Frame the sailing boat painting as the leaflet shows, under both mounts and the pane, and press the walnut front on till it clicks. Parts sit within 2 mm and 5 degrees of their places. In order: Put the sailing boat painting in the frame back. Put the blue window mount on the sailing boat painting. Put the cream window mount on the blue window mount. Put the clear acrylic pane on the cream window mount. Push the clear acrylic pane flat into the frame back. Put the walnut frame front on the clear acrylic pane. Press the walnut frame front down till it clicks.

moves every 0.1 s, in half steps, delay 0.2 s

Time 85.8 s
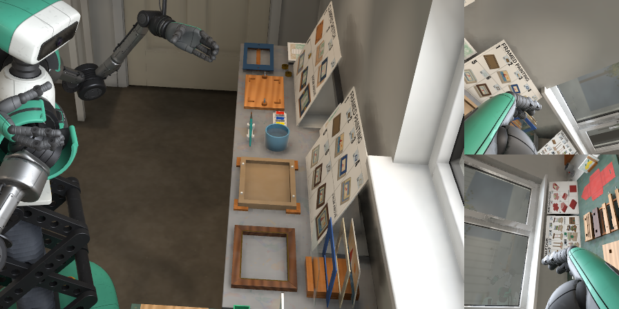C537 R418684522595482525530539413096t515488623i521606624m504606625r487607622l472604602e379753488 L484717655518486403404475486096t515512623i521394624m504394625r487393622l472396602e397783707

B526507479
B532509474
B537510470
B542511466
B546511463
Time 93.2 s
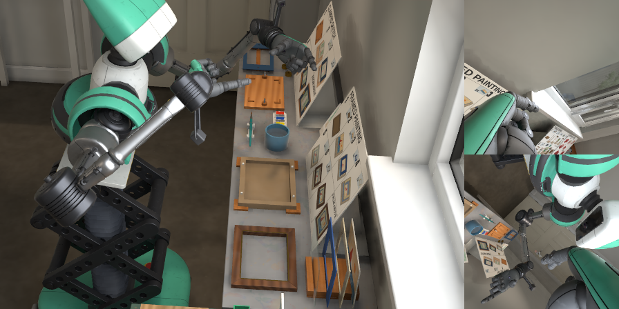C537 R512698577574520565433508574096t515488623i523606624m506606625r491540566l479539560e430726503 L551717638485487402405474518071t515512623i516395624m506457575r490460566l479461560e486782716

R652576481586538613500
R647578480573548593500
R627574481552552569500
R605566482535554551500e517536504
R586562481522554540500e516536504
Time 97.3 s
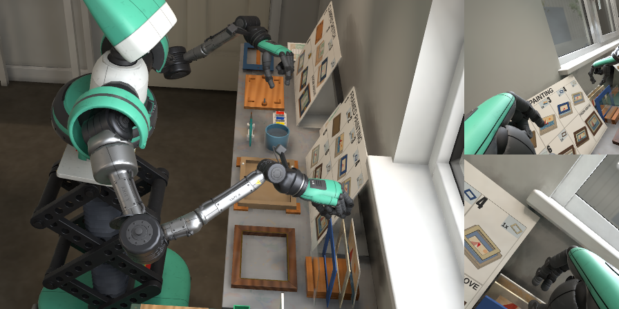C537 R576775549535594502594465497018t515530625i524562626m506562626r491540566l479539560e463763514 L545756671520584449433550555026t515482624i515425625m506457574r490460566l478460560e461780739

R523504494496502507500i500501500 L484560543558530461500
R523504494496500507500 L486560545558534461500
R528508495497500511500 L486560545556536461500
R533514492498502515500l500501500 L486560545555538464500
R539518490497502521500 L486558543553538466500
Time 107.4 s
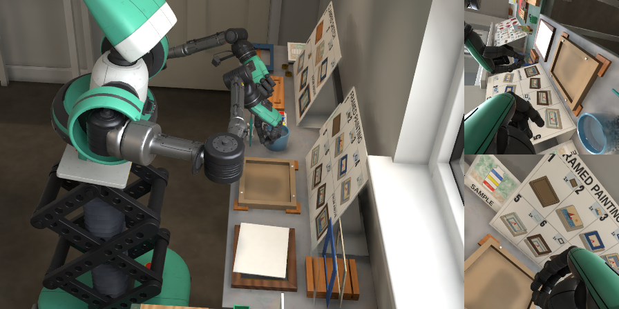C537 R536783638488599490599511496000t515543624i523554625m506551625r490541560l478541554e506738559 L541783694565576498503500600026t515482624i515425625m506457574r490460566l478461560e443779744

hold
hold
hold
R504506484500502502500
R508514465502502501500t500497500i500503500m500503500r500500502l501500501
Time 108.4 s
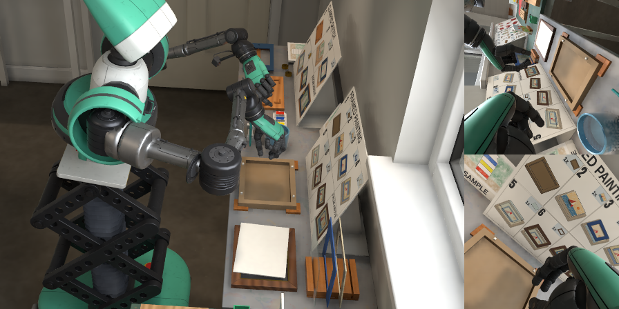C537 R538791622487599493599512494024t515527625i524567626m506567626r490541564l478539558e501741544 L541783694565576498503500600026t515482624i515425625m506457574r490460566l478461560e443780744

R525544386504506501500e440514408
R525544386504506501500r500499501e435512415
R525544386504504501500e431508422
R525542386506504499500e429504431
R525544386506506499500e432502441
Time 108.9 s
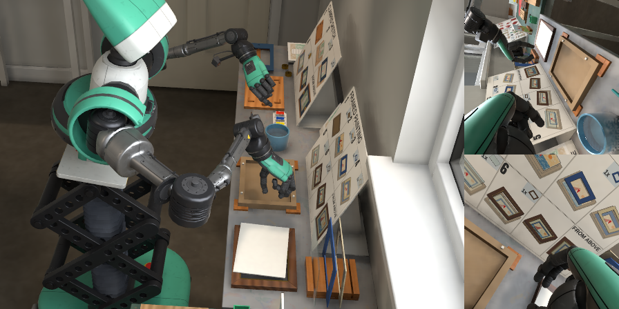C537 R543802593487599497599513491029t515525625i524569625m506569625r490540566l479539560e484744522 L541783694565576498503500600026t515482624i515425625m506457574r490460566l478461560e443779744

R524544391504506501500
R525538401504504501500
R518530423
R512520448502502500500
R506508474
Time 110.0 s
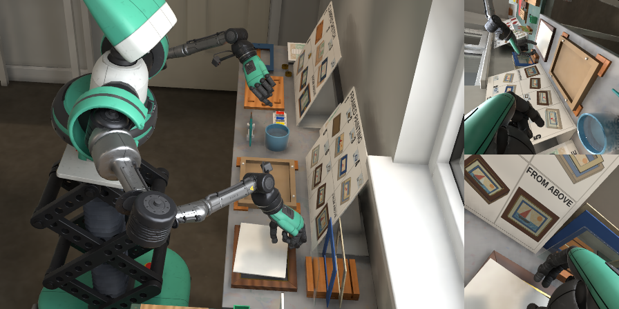C537 R548814564487599502598513487029t515525625i524569625m506569625r490540566l479539560e468745510 L541783694565576498503500600026t515482624i515425625m506457574r490460566l478461560e443779744

R503522495499502504500
R499522496500502506500
R493516498500502510500
R486508501501500512500
R482504500501500514500
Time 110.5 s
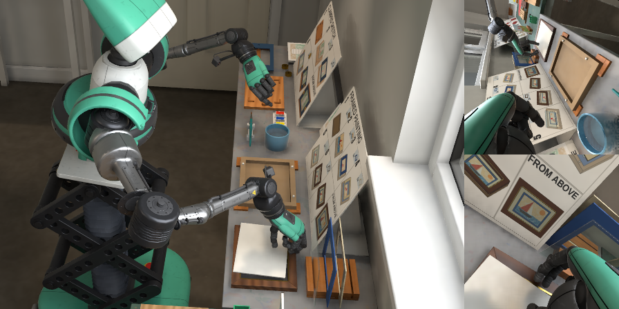C537 R548818563483598502597518486029t515525625i524569625m506569625r490540566l479539560e469746511 L541783694565576498503500600026t515482624i515425625m506457574r490460566l478461560e443779744

R480504501501500514500
R480504501501500514500
R476502502501500512500
R472500503500500508500
R468500502500500506500
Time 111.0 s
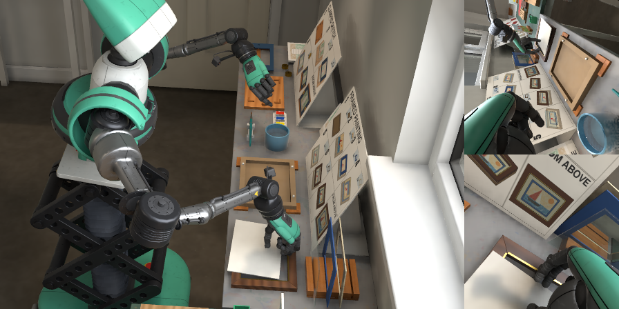C537 R542819564471596504595529486030t515525625i524569625m506570625r490540566l479539560e469746511 L541783694565576498503500600026t515482624i515425625m506457574r490460566l478461560e443779744

R468500502500500506500
R469498501
R476494502501500504500
R482490502500500502500
R490482500500500494500
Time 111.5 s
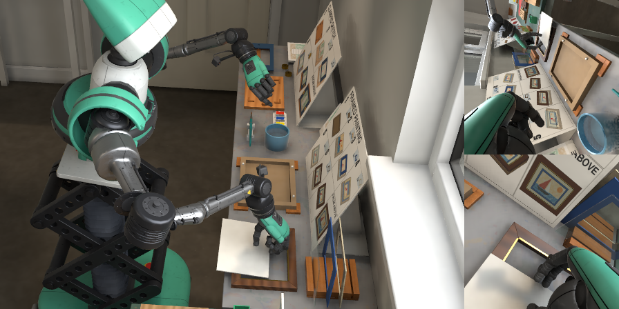C537 R535819565467594505593533486030t515525625i524569625m506569625r490540566l479539560e466745510 L541783694565576498503500600026t515482624i515425625m506457574r490460566l478461560e443779744

R494476500498500484500
R492470502498500474500
R486466503498500468500
R482466502499500463500
R482466502499500463500
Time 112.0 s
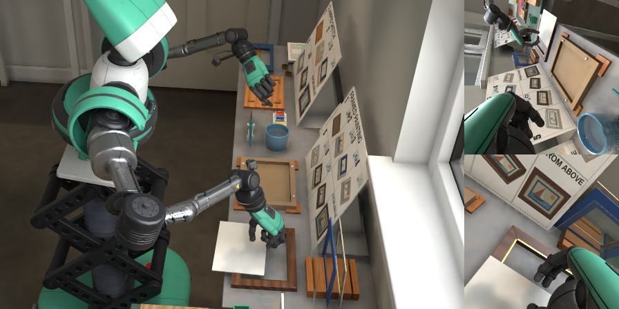C537 R533813565483598502597517486030t515525625i524569625m506569625r490540566l479539560e459744506 L541783694565576498503500600026t515482624i515425625m506457574r490460566l478461560e443779744

R486474501499500469500
R490480502499500478500
R494490501499500488500
hold
hold
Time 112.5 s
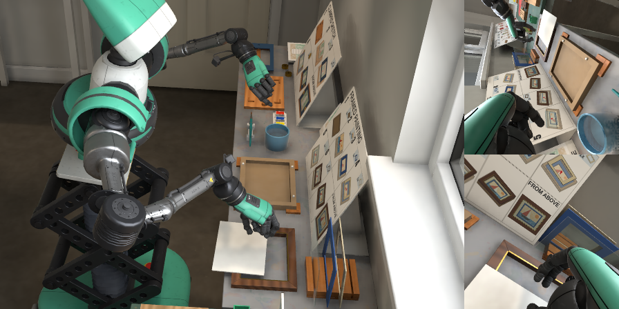C537 R531807565507600499599493486030t515525625i524569625m506569625r490540566l479539560e451742504 L541783694565576498503500600026t515482624i515425625m506457574r490460566l478461560e443779744

hold
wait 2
B492500500
B478500499
B462500499
B450500500
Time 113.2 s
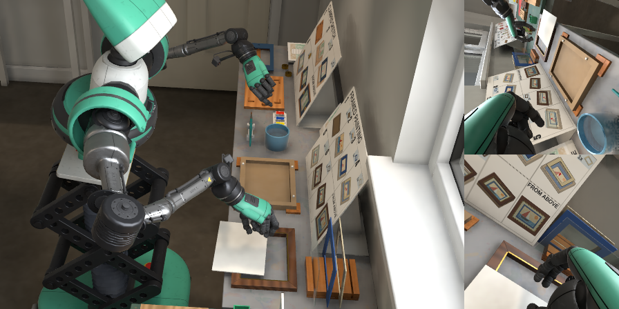C537 R530807565506600499599494486030t515525625i524569625m506569625r490540566l479539560e447742504 L540784694564577498503500600026t515482624i515425625m506457574r490460566l478461560e440779744

B442500500
B440500500
B444500499
B454500500
B467500500
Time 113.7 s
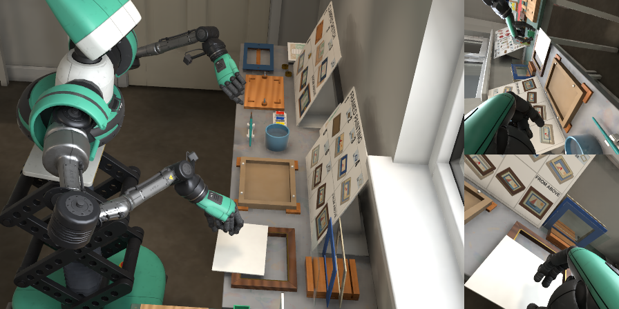C537 R502806566507600499599493486030t515525625i524569625m506569625r490540566l479539560e419742505 L512783695565576498504500600026t515482624i515425625m506457574r490460566l478461560e412779745

B483500500
hold
hold
hold
hold
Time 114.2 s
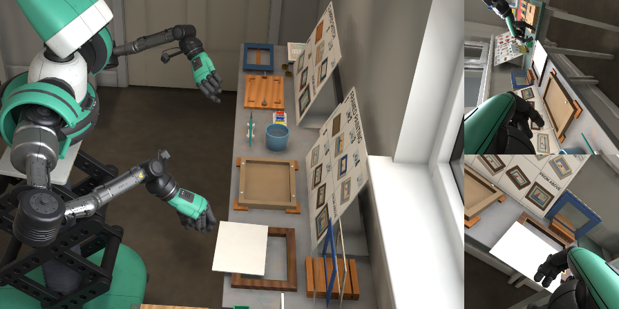C537 R490807567507600499599493485030t515525625i524569625m506569625r490540566l479539560e411742505 L501783695565576498504500600026t515482624i515425625m506457574r490460566l478461560e403779745

hold
hold
hold
R500502500499500496500t500501500i500499500m500499500
R498500500499500488500
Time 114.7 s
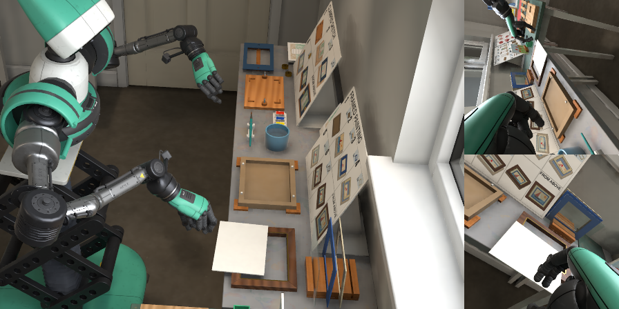C537 R490807567507600499599493485030t515525625i524569625m506569625r490540566l479539560e410742505 L501783695565576498504500600026t515482624i515425625m506457574r490460566l478461560e403779746

R496502501498500478500
R495504503498498469500
R495506503499498465500
R495506503499498463500
R495506503499500463500
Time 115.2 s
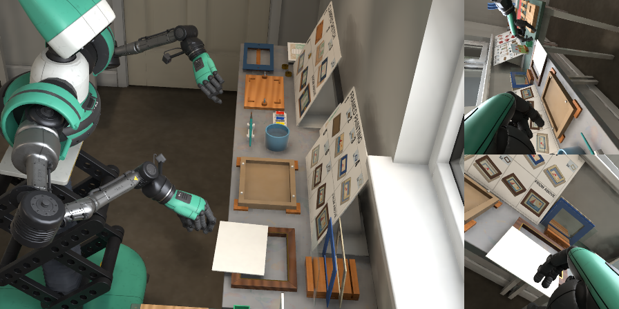C537 R491807567523597496596476487028t516526625i524568625m506569625r490540566l479539560e407743505 L501783695565576498504500600026t515482624i515425625m506457574r490460566l478461560e403779746

R495508503498500461500
R497508503498498461500
R497508503498498461500
R499512502496500462500
R500516502498500461500
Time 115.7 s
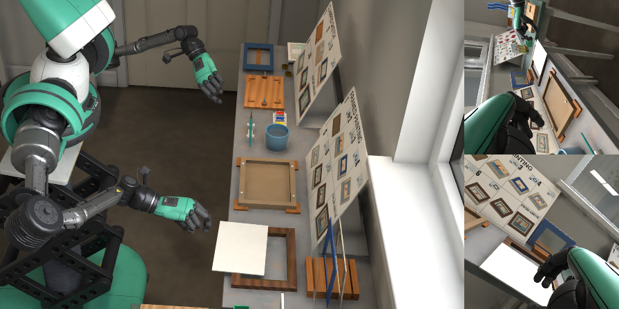C537 R491809567554584493583446489028t516526625i524568625m506568625r490540566l479539560e406747505 L501783695565576498504500600026t515482624i515425625m506457574r490460566l478461560e403779746

R504522501498500461500
R506526500498500461500e532544521
R507530502496500462500
R509532502496500462500
R509534502498500461500
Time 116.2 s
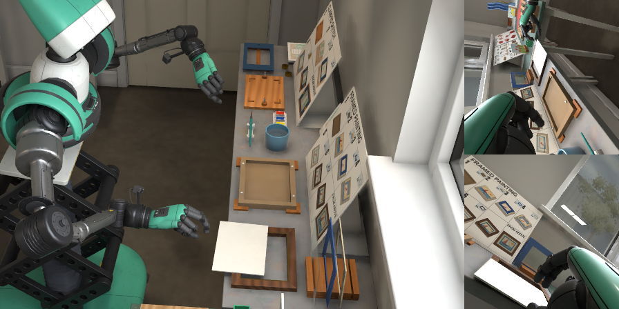C537 R492813567579561490561421492028t516526625i524568625m506568625r490540566l479539560e413758509 L501783695565576498504500600026t515482624i515425625m506457574r490460566l478461560e403779746

R509532502498500461500
R509532502499500463500
R509530502498500468500
R507522502498500476500
R504514501498502484500
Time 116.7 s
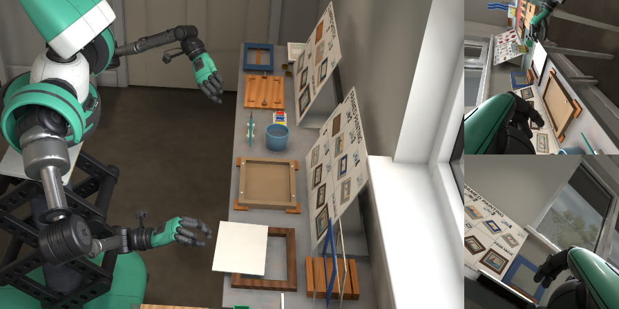C537 R495820568594531489531405496028t516526625i524568625m506568625r490540566l479539560e420772518 L501783695565576498504500600026t515482624i515425625m506457574r490460566l478461560e404779746

R502506500500502492500
hold
R500500500500500500500
hold
hold
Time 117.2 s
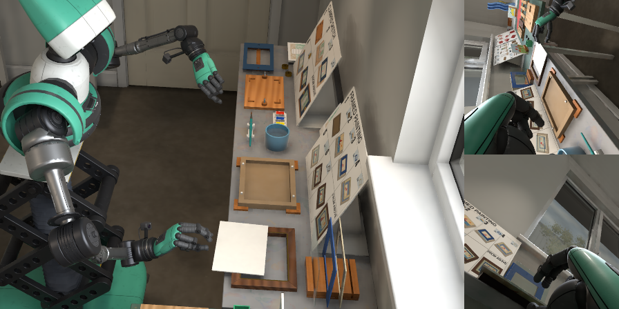C537 R496822568597521488521402498028t516526625i524568625m506568625r490540566l479539560e422776522 L501783695565576498504500600026t515482624i515425625m506457574r490460566l478461560e404779746

R506500499
R512500497
R518502498
R522502498e515498509
R526502497500500498500
R526500497
R520502497498502500500
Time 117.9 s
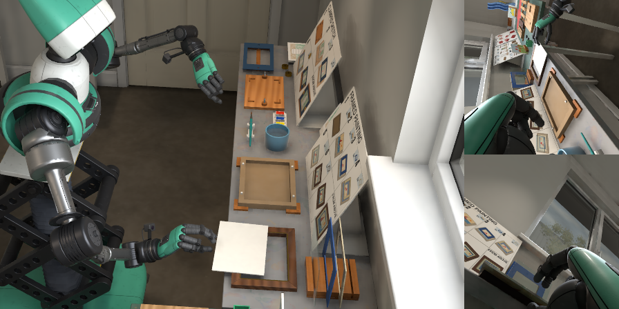C537 R500823567597521488521402497028t516526625i524568625m506568625r490540566l479539560e424775523 L501783695565576498504500600026t515482624i515425625m506457574r490460566l478461560e403779746

R514500499
R508500500
hold
hold
Rt499504500i500498500m500497500
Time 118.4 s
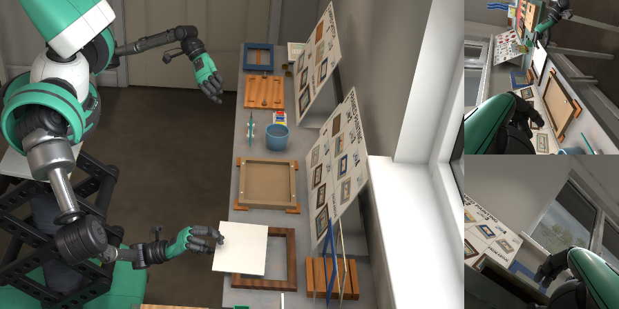C537 R504823566597521487521402498028t516526625i524568625m506568625r490540566l479539560e425776524 L501783695565576498504500600026t515482624i515425625m506457574r490460566l478461560e403779746

Rt499506500i500496500m500495500
Rt500506500i500496500m500495500
Rt500506500i500496500m500495500
Rt500505500i500496500m500495500
Rt500505500i500496500m500495500
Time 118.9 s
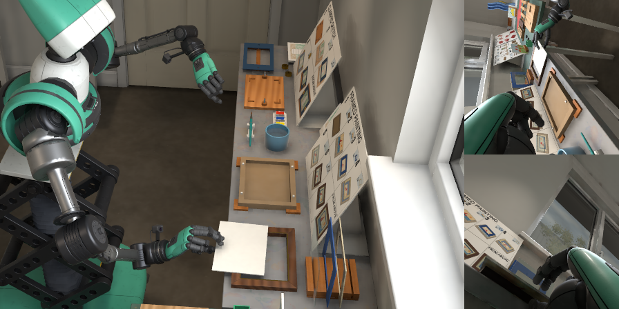C537 R504823566597521487521402498016t515532625i524564625m506563625r490540566l479539560e425776524 L501783695565576498504500600026t515482624i515425625m506457574r490460566l478461560e403779746

Rt500506500i500495500m500495500
Rt500506500i500495500m500495500
Rt500506500i500495500m500494500
Ri500495500m500499499
Rt500502499i500495500m500500499
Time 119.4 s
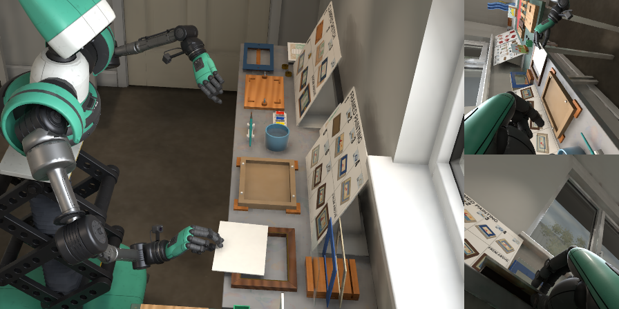C537 R504823566597521487521402498001t515540625i524557625m506556626r490540566l479539560e425776524 L501783695565576498504500600026t515482624i515425625m506457574r490460566l478461560e403779746

Rt500506498i499498499m500496498
Rt501512496i499496498m500493498r500500498l500500498
Rt502519493i498493497m499491497r500500497l500500497
Rt502520492i498492497m499490496r500500497l501500497
Rr500500497l501501497
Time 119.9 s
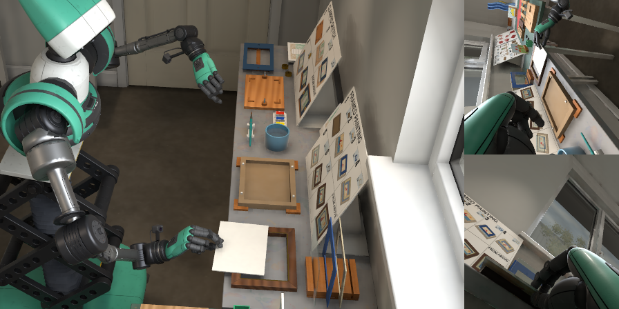C537 R504823566597521487521402498000t515541625i524555625m506555626r490540564l479539558e425776524 L501783695565576498504500600026t515482624i515425625m506457574r490460566l478461560e403779746

Rr500500497
Rm499490495r500500497l500500498
Rt502518493r500500497l500500498
hold
Rr500501498l500501498
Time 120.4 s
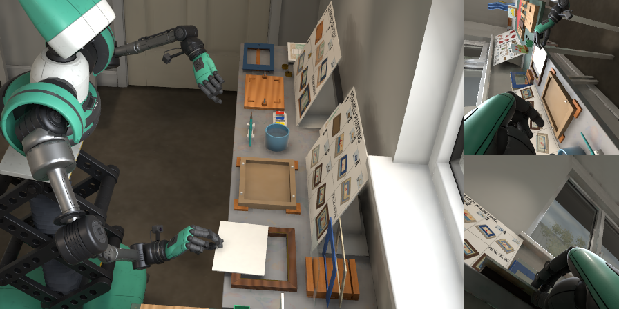C537 R504823566597521487521402498000t515541625i523555625m506554626r491540559l479540554e425776524 L501783695565576498504500600026t515482624i515425625m506457574r490460566l478461560e403779746

hold
hold
Rr499501498l500501499
hold
R498500500
Rr500502499l500501499
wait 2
R502492500501500504500
R504482499502500508500
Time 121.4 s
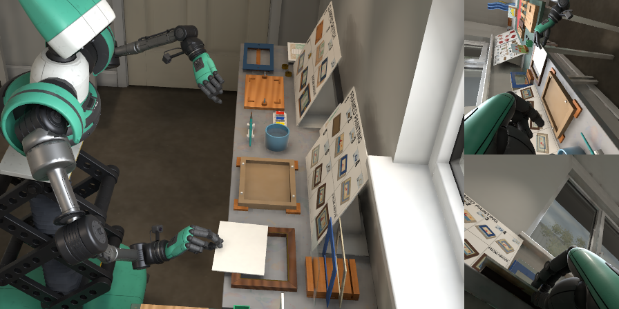C537 R504823566597521487521402498000t515541625i523555625m506554626r490543556l478542551e425776524 L501783695565576498504500600026t515482624i515425625m506457574r490460566l478461560e403779746

R508466498501500512500
R510456498502500516500
R512446499503498520500
R512444499502498522500
R516444498502498524500
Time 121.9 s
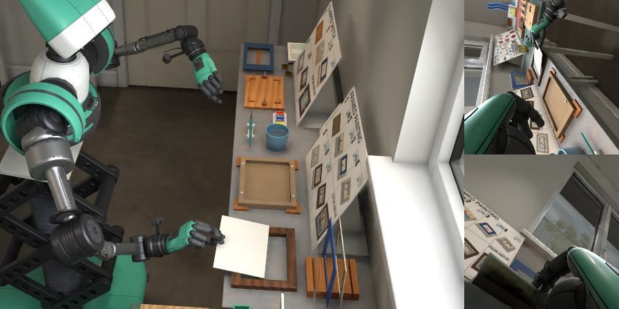C537 R505816566595530487530405496000t515541625i523555626m506554625r490543555l478542551e422768517 L501783695565576498504500600026t515482624i515425625m506457574r490460566l478461560e403779746

R518448498503500526500
R520452499503500528500
R522454498501500529500
R524456498502500531500
R525458500502498531500
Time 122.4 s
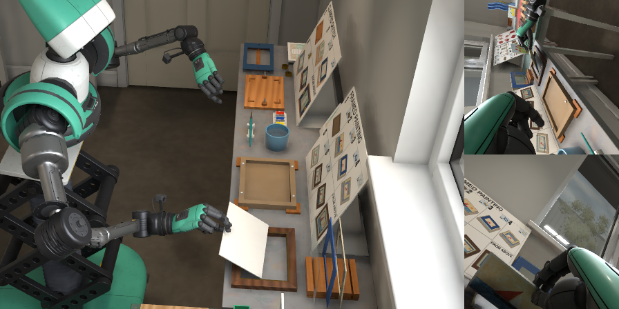C537 R510804566585552489551414493000t515542625i523555626m506554626r490543555l478542551e417757510 L501783695565576498504500600026t515482624i515425625m506457574r490460566l478461560e403779746

R527460508502498531500
R527458518500498533500t501517493i498491496
R529458542500496533500e538476511
R533456566500496533500
R536458584500494533500
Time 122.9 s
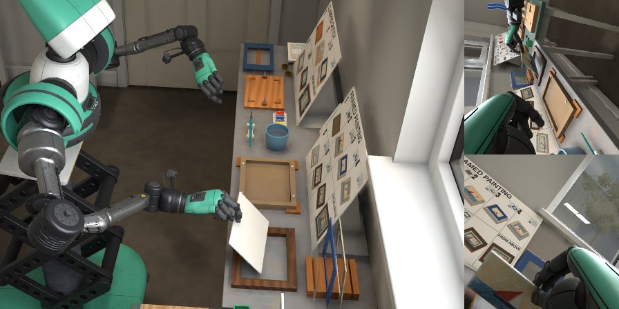C537 R516795568567573492573432491000t515542625i523555625m506554626r490543555l478542551e419749509 L501783695565576498504500600026t515482624i515425625m506457574r490460566l478461560e403779746

R538460592501494535500
R534464593499494535500
R529468592498496533500
R525480589497498530500e583480576
R522488585495500528500
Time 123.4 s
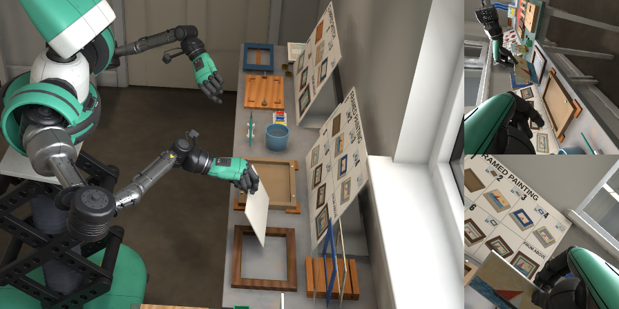C537 R526786589543590497590457494000t515542624i523555625m506554626r490543555l478542551e441746521 L501783695565576498504500600026t515482624i515425625m506457574r490460566l478461560e403779746

R519494584494500526500
R519498582494500526500
R518500580494502526500t500516494m499490495
R518498580494502526500
R517498582494500526500e540484599
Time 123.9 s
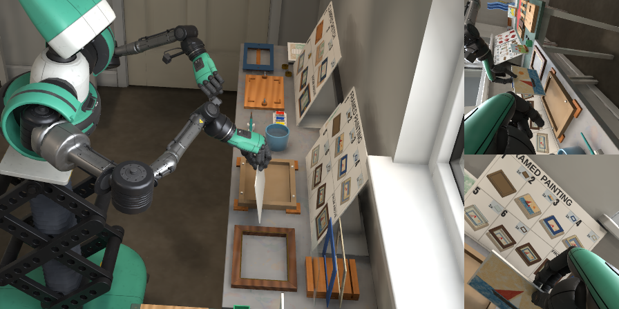C537 R531785611518598495598481495000t515542624i523555625m506554626r490543555l478542551e459743542 L501783695565576498504500600026t515482624i515425625m506457574r490460566l478461560e403779746

R517498582494500524500e532482603
R518498578494502524500e522484604
R516498572495502522500
R512498557498500515500
R507500537499500511500
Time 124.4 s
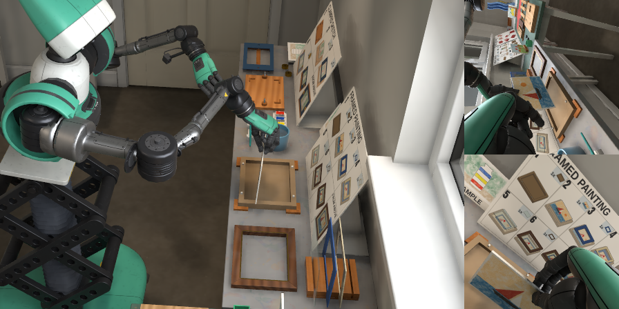C537 R536785631494599492600505494000t514542625i523555625m505554626r490543555l478542551e468740568 L501783695565576498504500600026t515482624i515425625m506457574r490460566l478461560e403779746

R504498516
Rm500489494
R500498498500500498500
hold
hold
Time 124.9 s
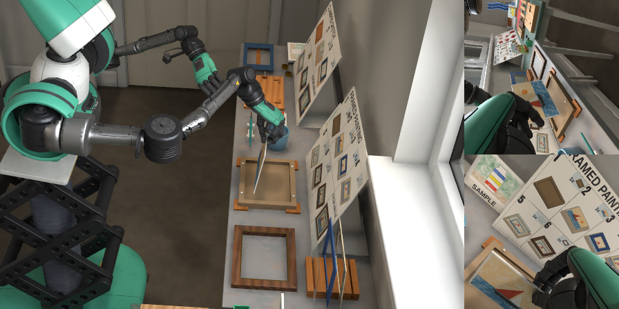C537 R537785638487599491599513494000t514542625i523555625m505554626r490543555l478542551e468739575 L501783695565576498504500600026t515482624i515425625m506457574r490460566l478461560e403779746

R498500500
R496500499 B502500500
R492500500 B503500500
R492500500 B505500500
R488500501 B507500500
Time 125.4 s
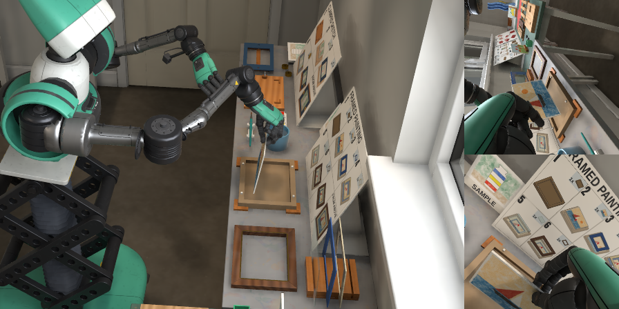C537 R537785638488599491599512494000t514542625i523555625m505554625r490543555l478542551e469739574 L502783695565576498504500600026t515482624i515425625m506457574r490460566l478461560e404779745

R484498500 B509500500
R481500499 B509500500
R479500497500500502500 B510500500
R475498498 B512500500
R473500501 B514500500
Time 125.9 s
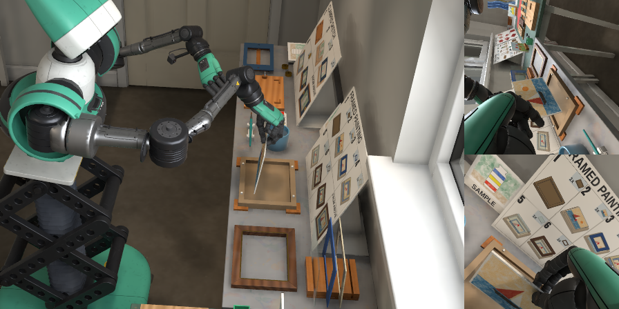C537 R537785638487599491599512494000t514542625i523555625m505554625r490543555l478542551e473740572 L506783695565576498504500600026t515482624i515425625m506457574r490460566l478461560e408779745

R473502501 B515500500
R471502499 B515500500
R468500498e500496485 B516500500
R465498499 B516500501
R467498498 B517500501
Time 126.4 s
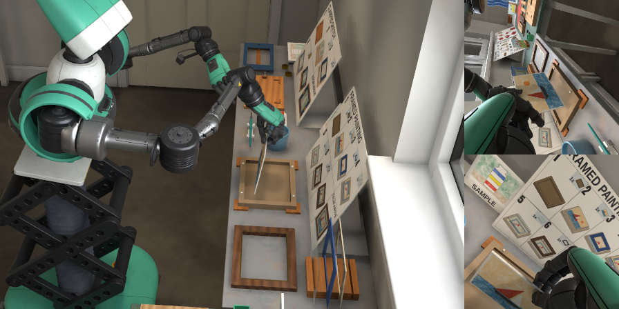C537 R537785638487599491599512494000t514542625i523555625m505554625r490543555l478542551e480741568 L514783695565576498504500600026t515482624i515425625m506457574r490460566l478461560e416779745

R465500501 B518500500
R465500501 B518500500
R467500498 B518500500
R465500499 B518500500
R463498499 B518500500
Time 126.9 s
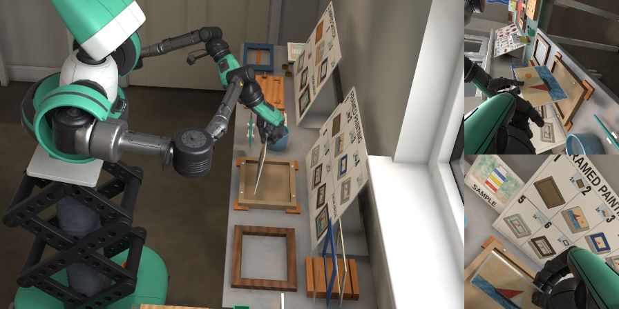C537 R537785638487599491599512494000t514542625i523555625m505554625r490543555l478542551e488741564 L523783695565576498503500600026t515482624i515425625m506457574r490460566l478461560e424779745

R467500500 B517500500
R467498498t500515494i499492497m500489493 B517500500
R467500500 B516500500
R469500500e499496494 B516500500
R471500499 B515500500
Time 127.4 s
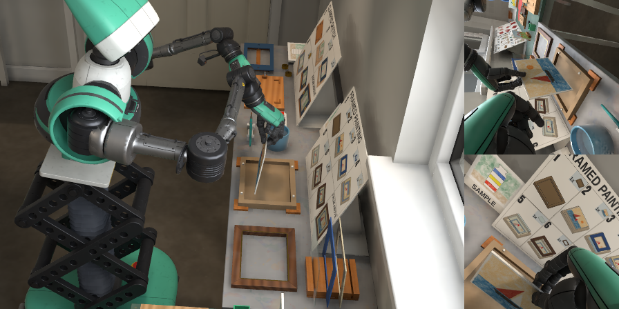C537 R537785638488599491599512494000t514541625i523555625m506553625r490543555l478542551e497742562 L531783694565576498503500600026t515482624i515425625m506457574r490460566l478461560e433779744

R473498499 B514500500
R475500500 B512500501
R477498500 B512500500
R479498499 B511500500
R483500498 B509500500
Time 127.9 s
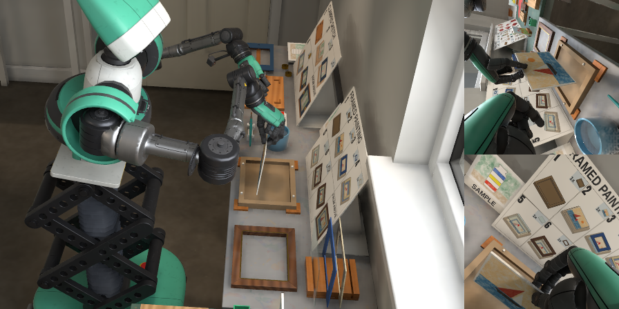C537 R538785638488599491599512494000t514541625i523555625m506553625r490543555l478542551e503742561 L538783694565576498503500600026t515482624i515425625m506457574r490460566l478461560e440779744

R485500500 B507500501
R485498500 B506500500
R488498501 B505500500
hold
R498500500
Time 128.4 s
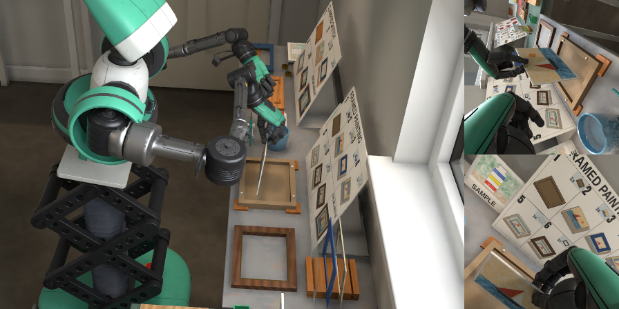C537 R538785638487599490599512494000t514541625i523555625m506553625r490543555l478542551e507743560 L542783694565576498503500600026t515482624i515425625m506457574r490460566l478461560e444779744

R498498499
hold
hold
hold
R494504501500498502500
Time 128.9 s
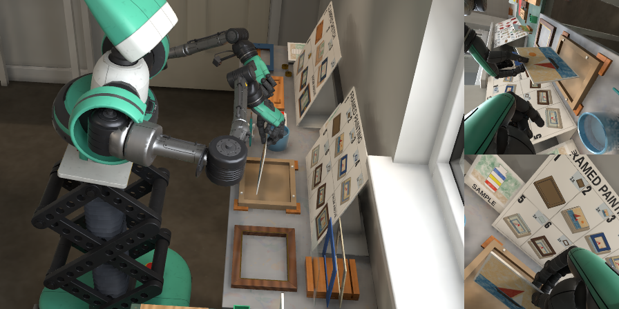C537 R538785638487599490599512494000t514541625i523555625m506553625r490543555l478542551e507743560 L542783694565576498503500600026t515482624i515425625m506457574r490460566l478461560e444779744

R488510503500494502500
R481518507501492504500
R480522509499490504500
R483518513501492504500
R486510512504496501500
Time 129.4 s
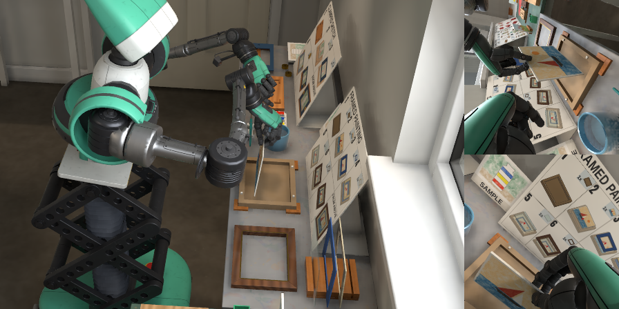C537 R535787639486599490599514498000t514541625i523555625m506553625r490543555l478542551e507744560 L542783694565576498503500600026t515482624i515425625m506457574r490460566l478461560e444779744

R492508502510500500500
R494510491512502499500
R494510483513502501500
R487508483511500503500
R484506487506500509500
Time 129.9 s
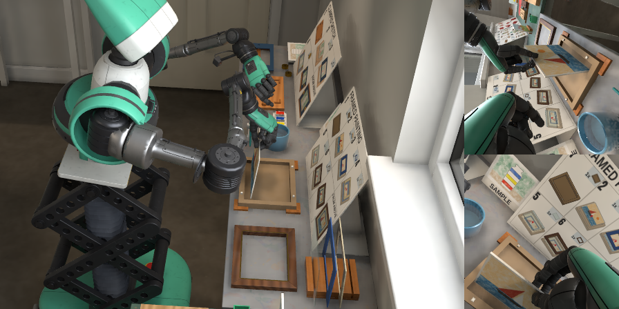C537 R532791640486599497599514501000t514541625i523555625m506553625r490543555l478542551e505748556 L542783694565576498503500600026t515482624i515425625m506457574r490460566l478461560e444779744

R484504496503500514500
R498506499500500518500
R513508501500500523500
R525510500499500527500
R531514500499500529500
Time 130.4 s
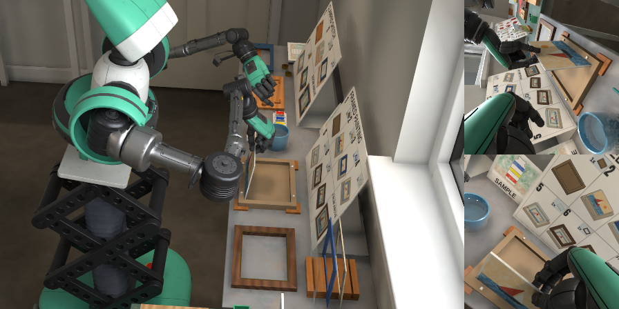C537 R531793638474596501596526502000t514541625i523554625m506553624r490543555l478542551e504750554 L542783694565576498503500600026t515482624i515425625m506457574r490460566l478461560e444779744

R537518501500500531500
R541520500500502533500m500491495
R535520500499500529500
R525516500500500523500
R513510501499500513500
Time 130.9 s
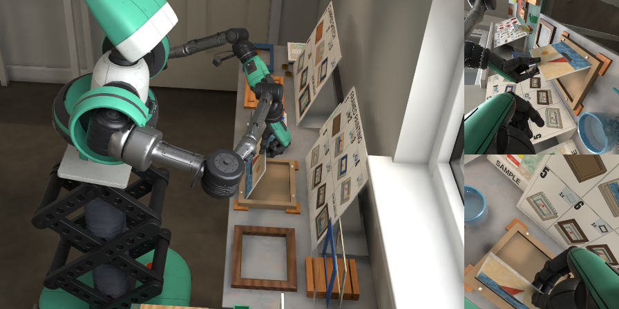C537 R539796638449586503586551502000t514540625i523554625m507552624r490543555l478542551e505752560 L542783694565576498503500600026t515482624i515425625m506457574r490460566l478461560e444779744

hold
hold
hold
R500500500500500500500
hold
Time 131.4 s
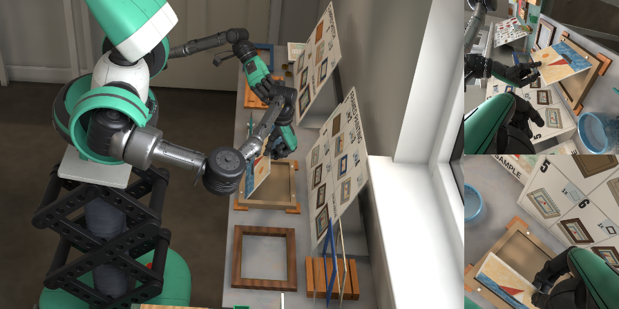C537 R540797638444583503583556503000t514540625i523554625m507552624r490543555l478542551e506752562 L542783694565576498503500600026t515482624i515425625m506457574r490460566l478461560e444779744

hold
hold
R500498500500500500500t501517494m498491496
hold
R500500500
hold
